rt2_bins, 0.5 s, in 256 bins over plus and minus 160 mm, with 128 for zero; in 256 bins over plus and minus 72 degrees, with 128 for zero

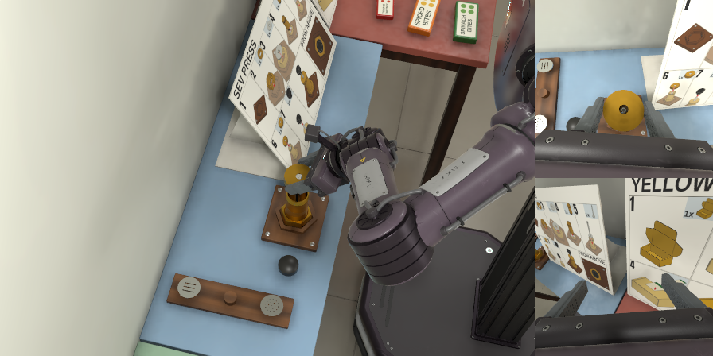R 462 -483 208, 54 54 -65, 52 -82 -25, 110. L 442 135 179, 61 -11 -79, -18 -98 0, 57. Camera 329 955 1500, 11 -52 -85, -97 -22 1

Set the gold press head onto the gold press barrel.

0 128 128 128 128 128 128 0 128 127 93 128 127 128 136
